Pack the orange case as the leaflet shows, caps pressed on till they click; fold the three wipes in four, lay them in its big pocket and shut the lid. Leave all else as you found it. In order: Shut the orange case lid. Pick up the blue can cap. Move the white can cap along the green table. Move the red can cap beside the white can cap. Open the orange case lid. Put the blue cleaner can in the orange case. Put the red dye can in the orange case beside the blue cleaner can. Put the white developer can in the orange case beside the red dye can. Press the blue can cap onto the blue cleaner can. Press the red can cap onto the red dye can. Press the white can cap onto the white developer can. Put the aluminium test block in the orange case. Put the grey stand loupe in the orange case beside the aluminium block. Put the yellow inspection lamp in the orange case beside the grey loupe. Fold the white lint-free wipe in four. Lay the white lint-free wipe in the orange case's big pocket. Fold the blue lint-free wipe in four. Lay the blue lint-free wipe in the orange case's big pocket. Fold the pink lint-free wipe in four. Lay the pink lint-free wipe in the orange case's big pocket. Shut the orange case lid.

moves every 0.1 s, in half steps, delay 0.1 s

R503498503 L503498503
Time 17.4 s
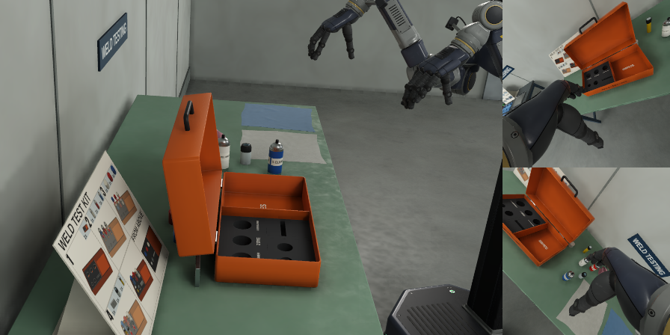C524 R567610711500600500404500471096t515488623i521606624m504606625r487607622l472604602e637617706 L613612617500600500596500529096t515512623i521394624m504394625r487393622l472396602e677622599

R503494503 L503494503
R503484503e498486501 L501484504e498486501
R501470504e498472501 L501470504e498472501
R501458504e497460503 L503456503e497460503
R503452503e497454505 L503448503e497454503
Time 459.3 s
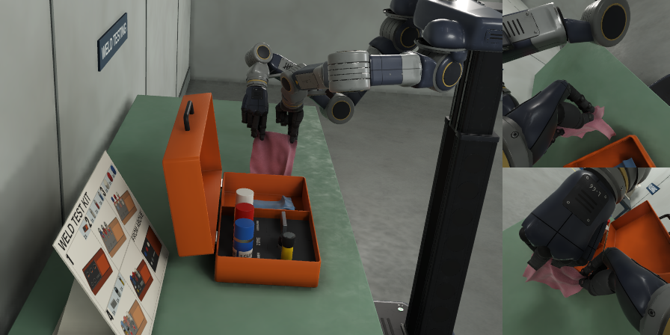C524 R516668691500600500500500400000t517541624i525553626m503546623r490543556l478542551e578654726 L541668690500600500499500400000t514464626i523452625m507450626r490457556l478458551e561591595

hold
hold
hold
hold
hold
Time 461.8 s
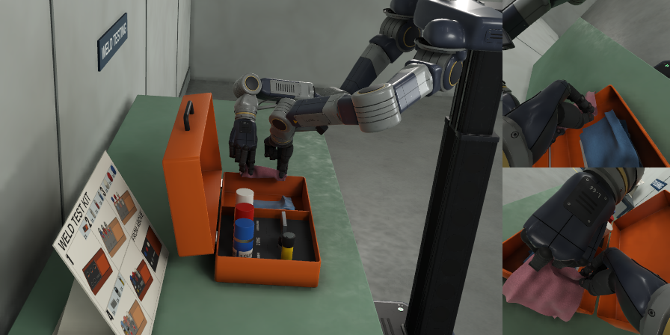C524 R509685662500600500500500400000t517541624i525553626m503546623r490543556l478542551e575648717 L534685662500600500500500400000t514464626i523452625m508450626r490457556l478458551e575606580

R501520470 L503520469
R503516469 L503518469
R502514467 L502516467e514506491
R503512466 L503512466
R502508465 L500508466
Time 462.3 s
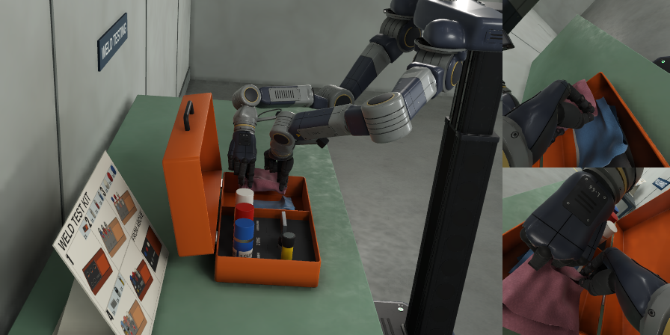C524 R509690653500600500500500400000t517541624i525553626m503546623r490543556l478542551e574646714 L534690653500600500500500400000t514464626i523452625m508450626r490457556l478458551e581610577

R502506465 L502508465
R502508465 L502510465
R503510466 L502510465
R501510470 L501510470
R504510476 L502510475
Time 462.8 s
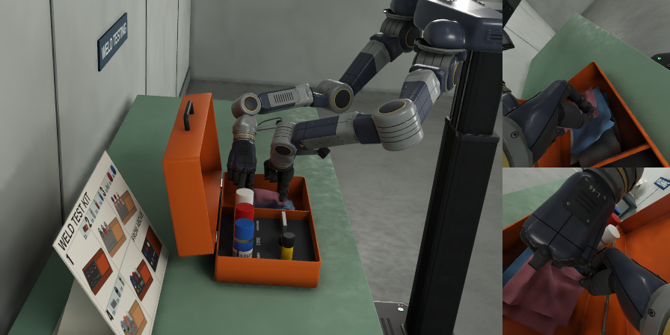C524 R509693642500600500500500400000t517541624i525553626m503546623r490543556l478542551e571640709 L534693642500600500500500400000t514464626i523452625m508450626r490457556l478458551e587613574

R503506482 L503508482e502498499
R503504487 L503504487e500498500
hold
L503500500
hold
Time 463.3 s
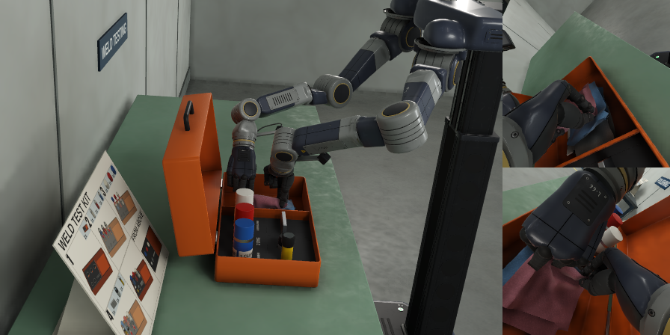C524 R509695638500600500500500400000t517541624i525553626m503546623r490543556l478542551e570635706 L534695638500600500500500400000t514464626i523452625m508450626r490457556l478458551e589613573

hold
Ri495484493 Li496512495
Rt500514493i497491496m503500498r500499502l500500501 Lt503478491i499504498m498506495r500501502l500501501
R503498500t499497498i500506500m502511501r500499504l501497503 L501500502t502497497i501490500m499491498r500502506l501503503
Rt499484501i501513499m502519502r501497507l501498507 Lt502511499i503482501m500481500l501502507
Rt498481502i500516500m502521503r500498508 Lt502514499i501480499m500481500
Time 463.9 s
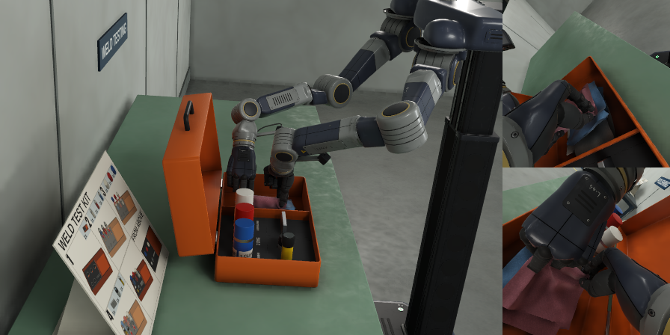C524 R509695638500600500500500400000t517541622i524556626m505552623r490542559l479540553e570635706 L534695638500600500500500400000t514462624i523447626m506446624r490459559l478460553e589613573

Rt499483502i500513499m502516502l500500504 Lt500515501i500484499r500500502l500500504
Rt500493500i500505499m501507500r500500502l500500502 Lt500506500i500494499m499496500r500500502
Rm500501500r500500501 Li500499500l500500502
Rl500500501 Lr500500502
Lr500500502
hold
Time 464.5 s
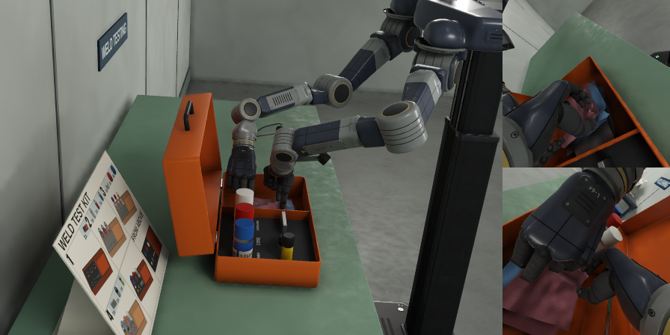C524 R509695638500600500500500400031t515524624i524569625m506570625r490540566l479539559e570635706 L534695638500600500500500400031t515476624i524430625m506430625r490459564l478461560e589613573

L503498500r500500502
L502498499
R503500500 L502500499
L502500499
R503498500
R503498500
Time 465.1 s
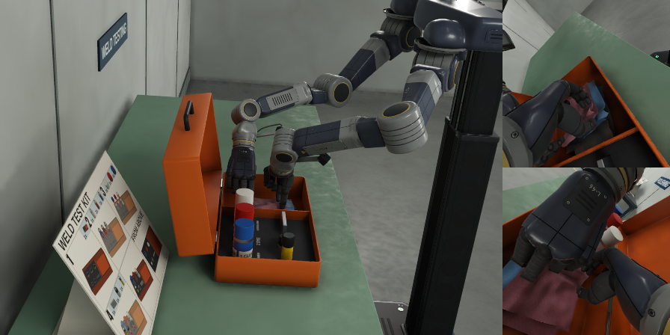C524 R509695638500600500500500400031t515524624i524569625m506570625r490540566l478539559e569634706 L534695638500600500500500400031t515476624i524430625m506430625r490459566l478461560e589614573

L503500500
R504498502
hold
L501498502
hold
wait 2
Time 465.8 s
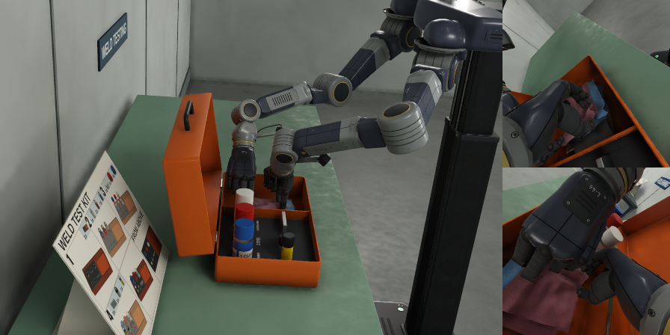C524 R509695637500600500500500400031t515524624i524569625m506570625r490540566l478539559e569634706 L534695637500600500500500400031t515476624i524430625m506430625r490459566l478461560e589614573

hold
hold
R505496503
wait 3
R503490503 L501490502
R503480503 L503480503
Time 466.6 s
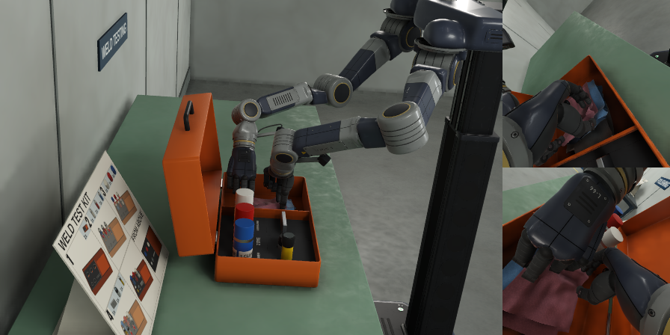C524 R509695637500600500500500400031t515524624i524569625m506570625r490540566l478539559e570635706 L534695637500600500500500400031t515476624i524430625m506430625r490459566l478461560e589614573

R503470503 L503468503
R504462502 L503462503
R504458505 L503460503e495472497
R504460507 L504462505e493472498
R505462509 L505462509e496478498
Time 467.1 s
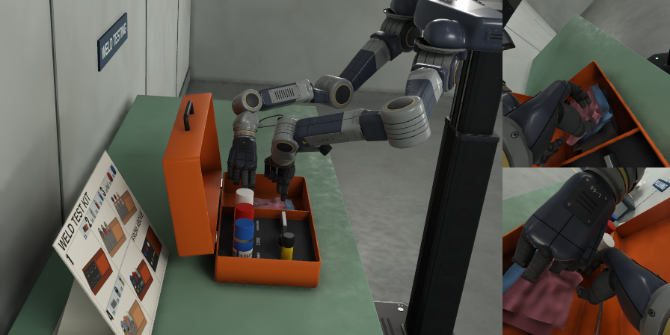C524 R509687638500600500500500400031t515524624i524569625m506570625r490540566l478539559e570636706 L534687638500600500500500400031t515476624i524430625m506430625r490459566l478461560e590609571

R505462512 L505462512
R506464513 L505466512
R505470512 L503470510
R505478509 L504478507
R504484507 L505484506
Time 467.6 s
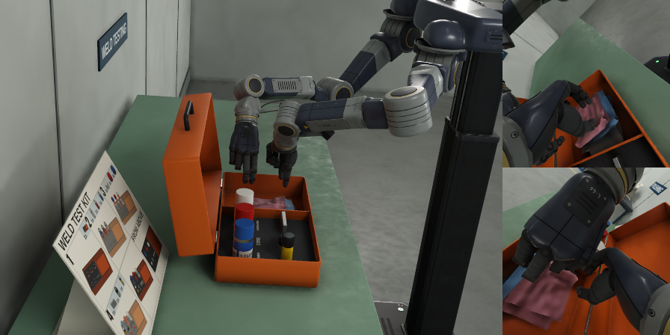C524 R510678640500600500500500400031t515524624i524569625m506570625r490540566l478539559e571638707 L534678640500600500500500400031t515476624i524430625m506430625r490459566l478461560e590603570

R504492505
hold
L501498502
hold
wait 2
Le501514502
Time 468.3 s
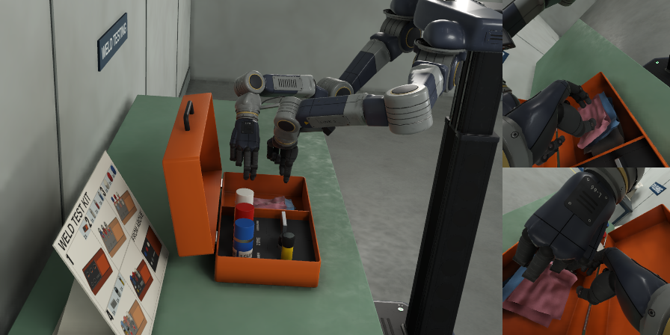C524 R510676641500600500500500400031t515524624i524569625m506570625r490540566l478539559e571638707 L534676640500600500500500400031t515476624i524430625m506430625r490459566l478461560e590602570

Le507540502
Le514562504
Le515572508
Le513568513
Le513570518
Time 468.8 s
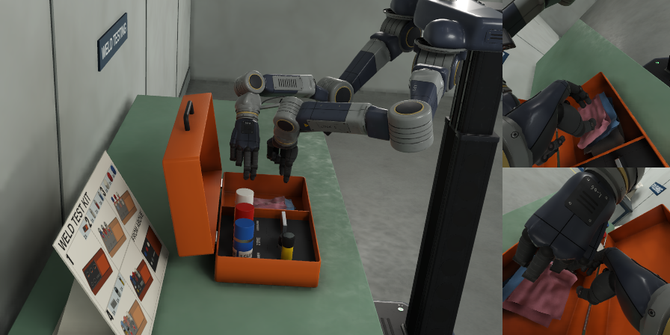C524 R510676641500600500500500400031t515524624i524569625m506570625r490540566l478539559e571637707 L534676640500600500500500400031t515476624i524430625m506430625r490459566l478461560e593614571

Le511568522
R503490510t500491500i500509500m500509500 L503494503t500509500i500491500m500491500e505554522
R505478525500504500500t500483500i500518500m500518500 L503482503t500513500i500487500m500487500e502530514
R505462543500508500500t500477500i500523500m500523500 L503468503500496500500e498506504
R509452558500512500500i500517500 L504460502500492500500t500506500
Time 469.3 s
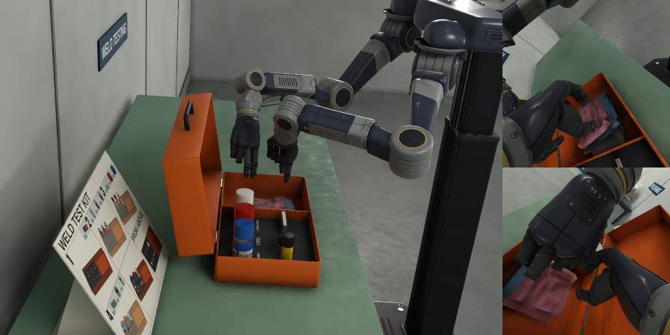C524 R510674643500600500499500400046t515517624i524577625m506578626r490540566l478539559e571639708 L534674640500600500500500400044t515482624i524423625m506423625r490459566l478461560e597629575

R511452566500518500500 L503456503500490500500
R513460572500522500500 L500458503500486500500
R516470575499526498500 L498464501501480502500
R517478577499530498500 L496470501504474502500
R517484577500532500500e529534520 L494472502504472502500
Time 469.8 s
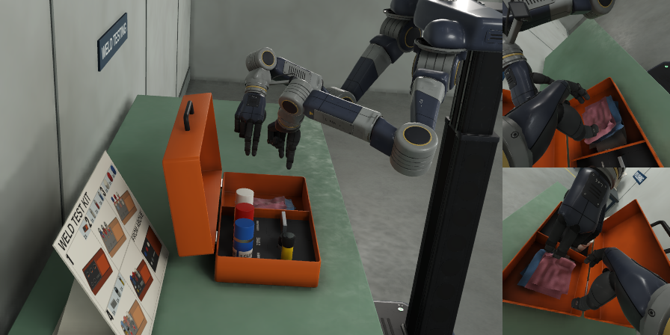C524 R512663660499600499481499402080t515499624i524594625m506594625r490540566l478539559e576648715 L534664641499600501513501401056t515489624i524418625m506418625r490459566l478461560e598626573

R520486577500532500500 L495472504503472500500
R520488577499532498500 L494472502503472500500
R518488578499534498500 L494474502504472502500e512490493
R518490578498534501500 L494474505504472502500
R520490574498532501500 L492474506504472502500
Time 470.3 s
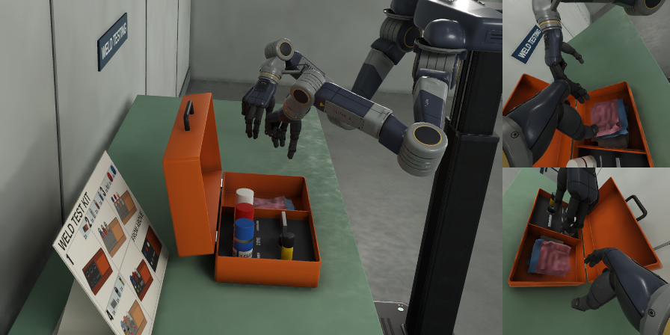C524 R517659681499600498451497413080t515499624i524594625m506594625r490540566l478539559e584657721 L532657641498600504539505408056t515489624i524418625m506418625r490459566l478461560e602625571

R520492571500532500500 L491472508504470505500
R521496569498530501500 L488474510504468505500
R524500563498528501500 L484476516504468505500
R524500560498528501500 L483476520502468506500e485482497
R523502559500530503500 L481476521502468506500
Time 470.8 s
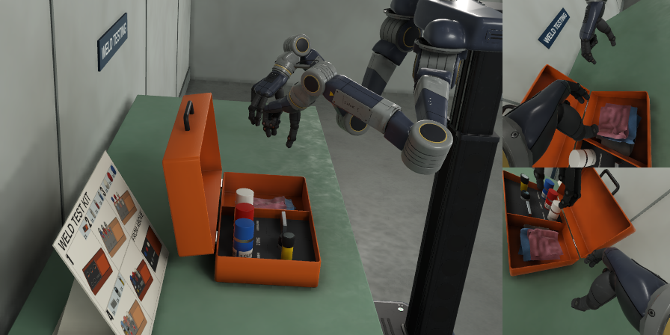C524 R522658700496600496428494431080t515499624i524594625m506594625r490540566l478539559e593664727 L528650643493600507563510423056t515489624i524418625m506418625r490459566l478461560e603623570

R523502559500528503500 L481478521502468506500
R523502559500528503500 L481476521502468506500
R523502556500528503500 L483476520502468506500
R523502556500528503500 L481476521502466506500
R525502558497528503500 L481476521504466507500
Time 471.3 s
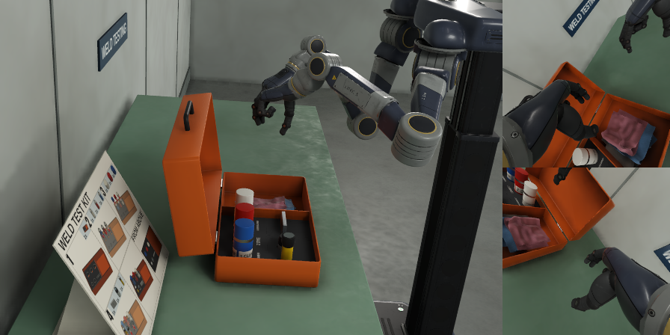C524 R528658716492600497412492453080t515499624i524594625m506594625r490540566l478539559e602668732 L522644648486599506583515446056t515489624i524418625m506418625r490459566l478461560e596619571

R523504559497528503500 L481476521504468507500
R525504558500528503500 L481476521504468505500e451484520
R525502558500528503500 L481476521504466505500
R525502558500528503500 L481478521502466506500
R522504555500526503500 L483478520502468506500
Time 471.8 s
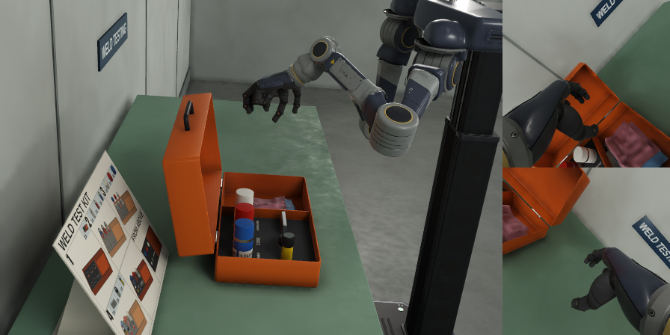C524 R534659731488599498403488478080t515499624i524594625m506594625r490540566l478539559e612671737 L516637653479598504595521475056t515489624i524418625m506418625r490459566l478461560e584616576

R518502547500524503500 L484478518502472506500
R516500538498520501500 L487482513502478506500
R513500528498514501500 L492488509501484504500
R508500516500508500500 L495494507501490502500
R505500506 L500496503500496500500
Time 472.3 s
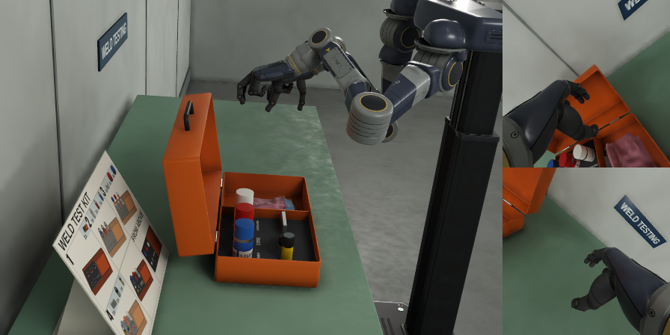C524 R538660743486599499401486499080t515499624i524594625m506594625r490540566l478539559e619672740 L511632657474597501597526498056t515489624i524418625m506417625r490459566l478461560e572614584

hold
hold
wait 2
L501500502
R499500498
hold
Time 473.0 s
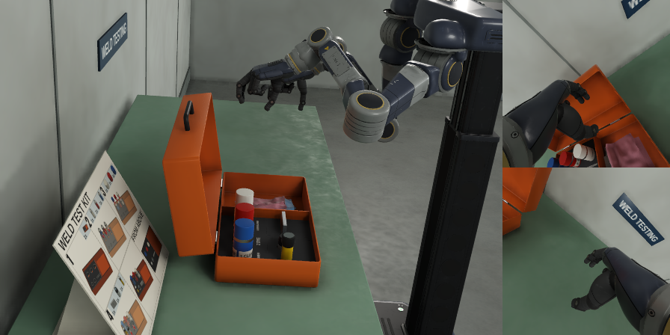C524 R539660744487599500401487500080t515499624i524594625m506594625r490540566l478539559e620672740 L511632657474597500597526500056t515489624i524418625m506417625r490459566l478461560e571613585

R502500499
hold
hold
hold
B496506500
B488517500
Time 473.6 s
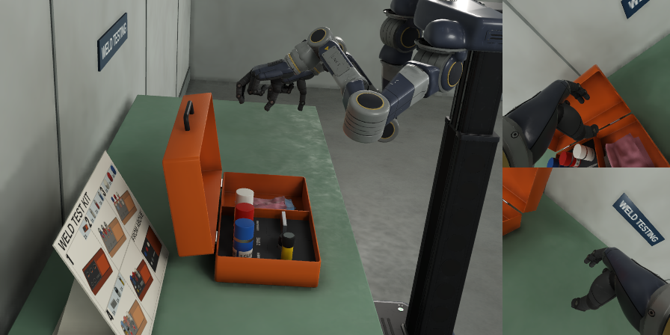C524 R538660743487599500401487500080t515499624i524594625m506594625r490540566l478539559e620672739 L511632657474597500597526500056t515489624i524418625m506417625r490459566l478461560e572613584

B480529500
R509494490 B473539501
B469545501
B467548501
L500500503 B467548501
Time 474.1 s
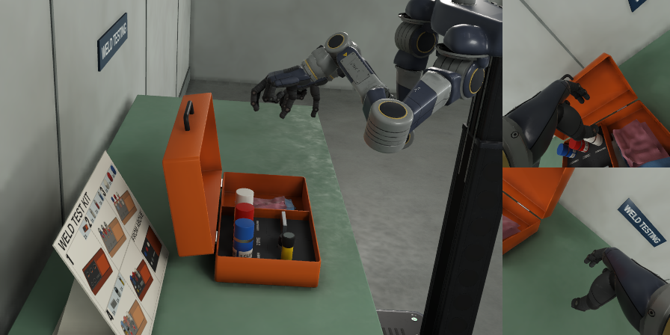C524 R550660727486599500401486500080t515499624i524594625m506594625r490540566l478539559e631672723 L523632640474597500597526500056t515489624i524418625m506417625r490459566l478461560e583613568

B469545501
B473539500
B480530500
B487518500
B495507500
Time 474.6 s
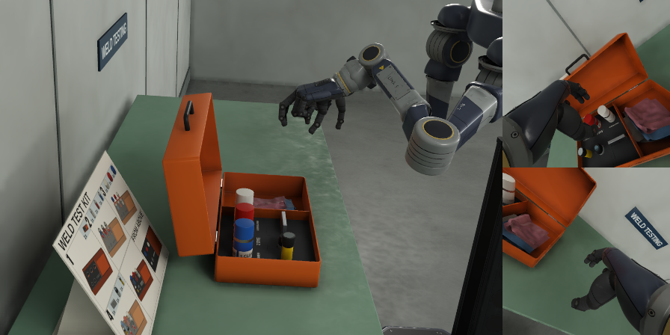C524 R565660703486599500401486499080t515499624i524594625m506594625r490540566l478539559e646672700 L538632617474597500597526500056t515489624i524418625m506417625r490459566l478461560e598613546

hold
hold
hold
hold
hold
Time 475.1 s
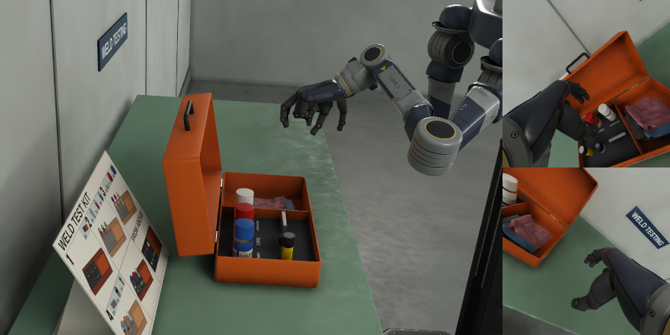C524 R566660703487599499401487500080t515499624i524594625m506594625r490540566l478539559e648672699 L538633617474597500597526500056t515489624i524418625m506417625r490459566l478461560e600613544

hold
hold
hold
hold
L490490500t500494500i500505500m500505500
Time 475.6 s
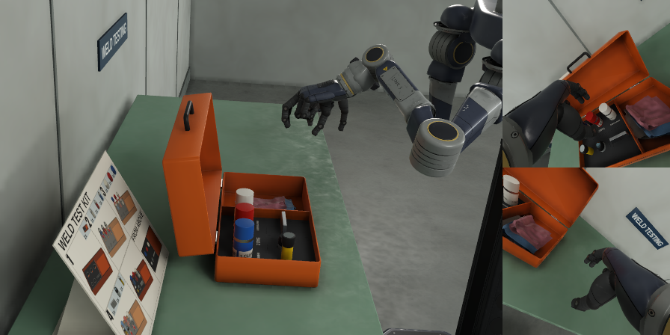C524 R566660702487599500401487499080t515499624i524594625m506594625r490540566l478539559e648672699 L539632616474597500597526500056t515489624i524418625m506417625r490459566l478461560e600613544

L476482499
L462474501i500505500m500505500
L451470504t500496500i500505500m500505500
L447468502t500496500i500504500m500505500e480476514
L447468502t500495499i500502500m500503499r500500499l501500499e478472518
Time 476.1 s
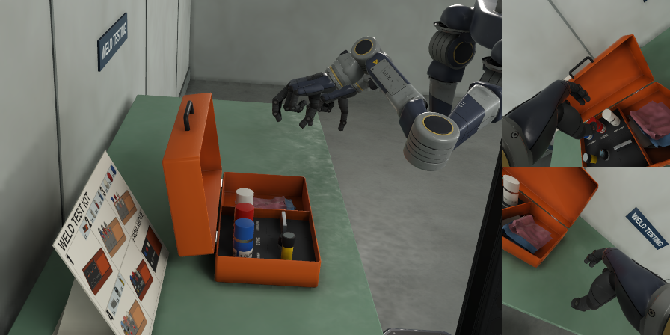C524 R566660702486599500401486500080t515499624i524594625m506594625r490540566l478539559e648672699 L531627616474597500597526500044t515483624i524423625m506423625r490459566l478461560e596610546

L449466501t500499500i500502500m500501500l501500500
L450466502t500495500i500503500m500503500l500500499
L447466502t501489498i499507499m500507499r500500497l500500497
L447468502t500498500i500501500m500501500r500501500l500501500
L447468502t499504500i500498500m500498500r500500501e481474524
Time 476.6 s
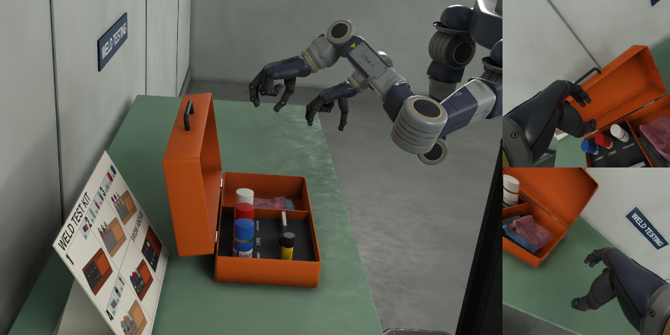C524 R566660702487599500401487500080t515499624i524594625m506594625r490540566l478539559e648672699 L516619616475597500597525500032t516476624i523429625m506429625r490459565l479460559e590604552

L447468502l500500502
L447472502
L444476502
L443482500
L442486502
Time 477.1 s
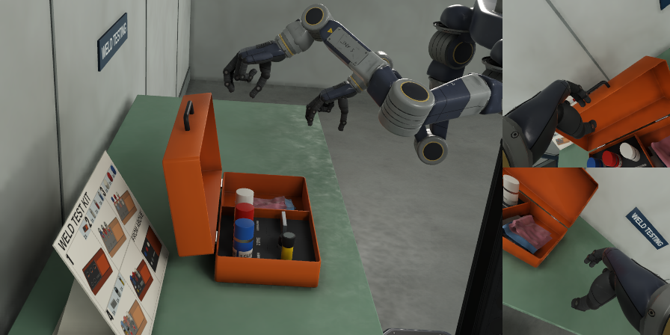C524 R566660702486599500401486500080t515499624i524594625m506594625r490540566l478539559e648672699 L500611617475597500597525500037t515479624i524427625m506427625r490460566l478461560e585598560

L442488502e482480538
L442488502
L440490500
L442496502
L449512501
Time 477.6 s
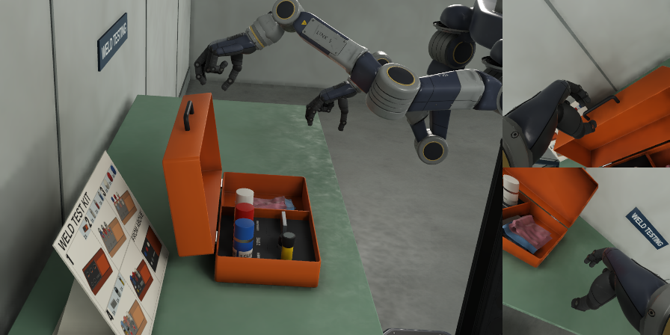C524 R566660702486599500401486500080t515499624i524594625m506594625r490540566l478539559e648672699 L483608617475597500597525500037t515479624i524427625m506427625r490460566l478461560e580593571

L457530502
L470548499
L482556500
L489554499
L492546499
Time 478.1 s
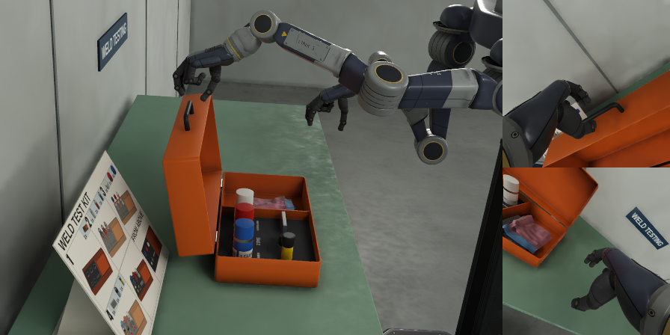C524 R566660702487599500401487500080t515499624i524594625m506594625r490540566l478539559e648672699 L472618617475597500597525500037t515479624i524427625m506427625r490460566l478461560e577596580

L494534499
L496522501
L500510500
hold
hold
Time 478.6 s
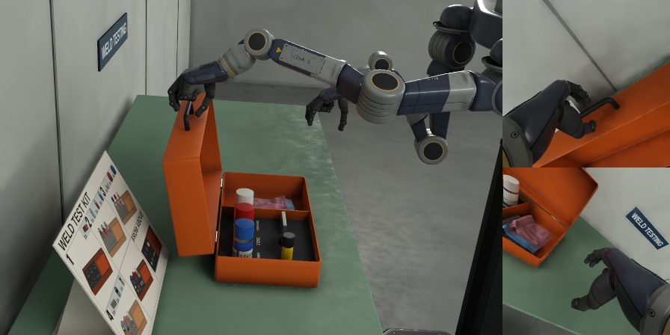C524 R566660702487599500401487500080t515499624i524594625m506594625r490540566l478539559e648672699 L469626617474597500597526500037t515479624i524427625m506427625r490460566l478461560e577600581

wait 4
L504498499
hold
hold
hold
Lt500496500i500504500m500504500
hold
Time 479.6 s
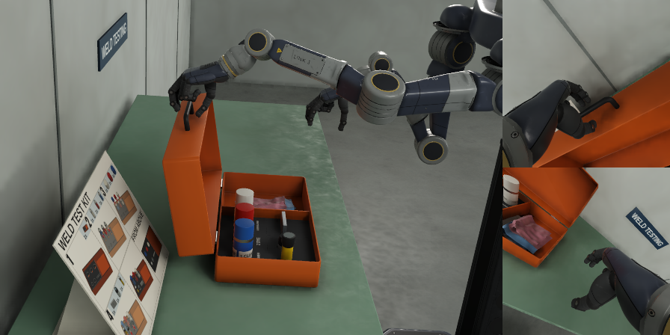C524 R566660702487599500401487500080t515499624i524594625m506594625r490540566l478539559e648672699 L470626617474597500597526500037t515479624i524427625m506427625r490460566l478461560e577601581

Lm500504500
Lt500497500i500504500m500504500
Lm500504500
Lt500497500i500504500m500504500
Lt500497500i500504500m500504500
